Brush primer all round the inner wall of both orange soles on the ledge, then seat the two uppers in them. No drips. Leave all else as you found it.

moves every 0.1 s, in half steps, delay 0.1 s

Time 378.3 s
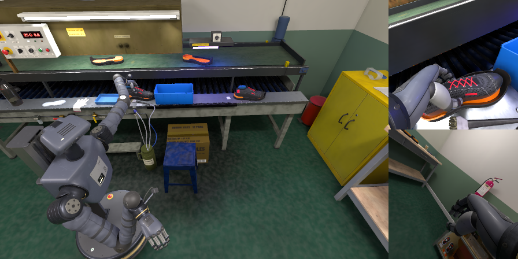C543 R463726319535587464561450438019t515529625i521564625m504564625r487564622l472567610e404769330 L366730631540592497492500400046t516487625i521425626m504425625r487427622l473429609e370697536

Lt500503500i500496500m500496500r500496500l500495500
Lt500506500i500491500m500492500r500489500l500488500
Lt499513499i500486500m500486500r500485500l500481499
Lt499510500r500485499
Lt499505500r501491499l500492499
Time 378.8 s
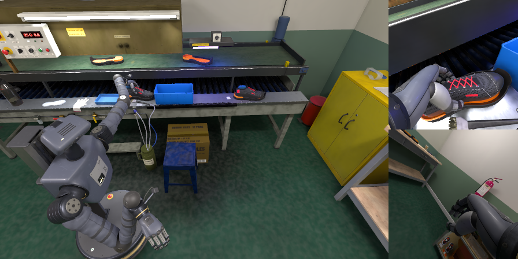C543 R463726319535587464561450438019t515529625i521564625m504564625r487564622l472567610e404769330 L366731632540592497492500400069t515497624i521413626m504413625r487414623l473411609e369697536

Lt500499500r501497499
hold
hold
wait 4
L499502502
hold
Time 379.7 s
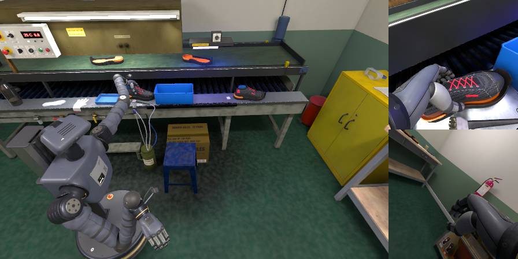C543 R463726319535587464561450438019t515529625i521564625m504564625r487564622l472567610e404769330 L366731632540592497492500400074t515498624i521409626m504409625r488408621l473407608e369697536

hold
hold
L504490499508500501500
L508480496515500501500
L511470491521500501500
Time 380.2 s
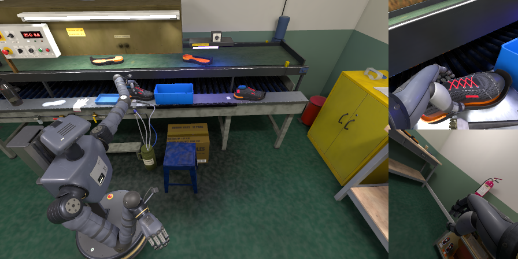C543 R463726319535586464561450438019t515529625i521564625m504564625r487564622l472567610e404769330 L367729632539592502491506401074t515498624i521409626m504409625r488408621l473407608e374696535

L512464489527498501500
L513460486529498501500
L513460479529500501500e563480475
L514460471527500503500e562482473
L512458458523500501500
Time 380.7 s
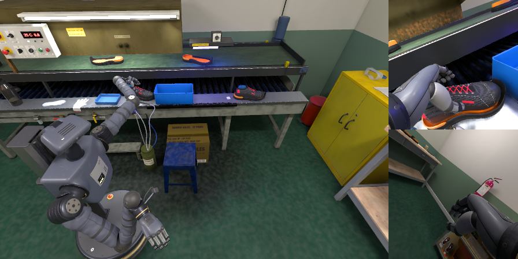C543 R463726319535586464561450438019t515529625i521564625m504564625r487564622l472567610e404769330 L370719629538589524492529405074t515498624i521409626m504409625r488408621l473407608e388693530

L509460437515500501500
L504464421
L499472409498502499500
L494482405496502501500
L492490404e538488469
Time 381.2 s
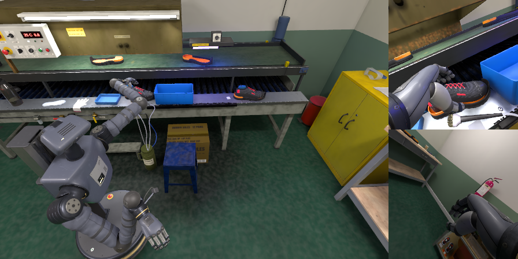C543 R463726319535587464561450438019t515529625i521564625m504564625r487564622l472567610e404768330 L371710609538587532492538408074t515498624i521409626m504409625r488408621l473407608e404690521

L492496404496500501500
L491496402494500500500
L492496406
L494498420494502498500
L493498439
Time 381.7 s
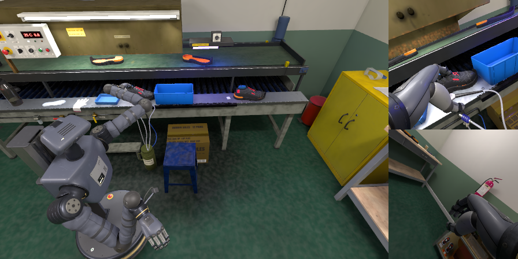C543 R463726319535587464561450438019t515529625i521564625m504564625r487564622l472567610e404768330 L369708583538588530492536407074t515498624i521409626m504409625r488408621l473407608e414689513

L494500466
hold
hold
hold
hold
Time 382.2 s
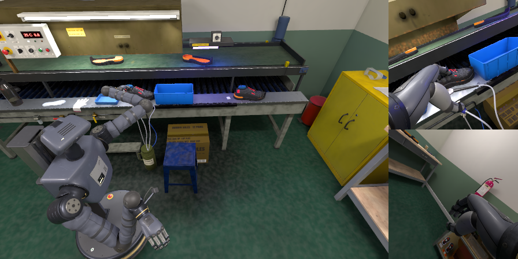C543 R463726319535587464561450438019t515529625i521564625m504564625r487564622l472567610e404769330 L368708577538588529492534406074t515498624i521409626m504409625r488408621l473407608e415689511

hold
hold
hold
hold
hold
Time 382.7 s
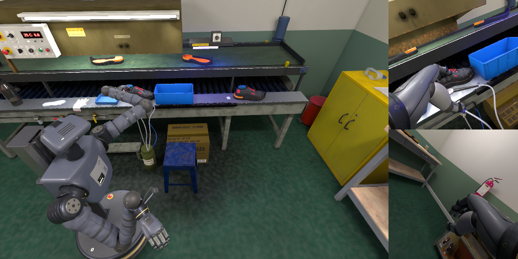C543 R463726319535587464561450438019t515529625i521564625m504564625r487564622l472567610e404769330 L368708577538588528492534406074t515498624i521409626m504409625r488408621l473407608e415689511

hold
hold
hold
hold
hold
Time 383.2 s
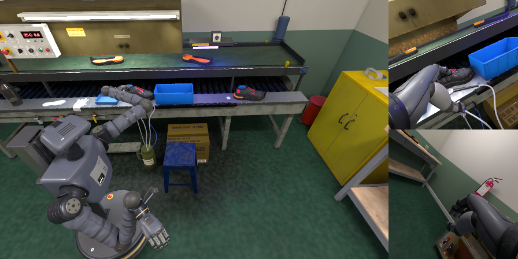C543 R463726319535587464561450438019t515529625i521564625m504564625r487564622l472567610e404769330 L368708577538588528492534406074t515498624i521409626m504409625r488408621l473407608e415689511

done
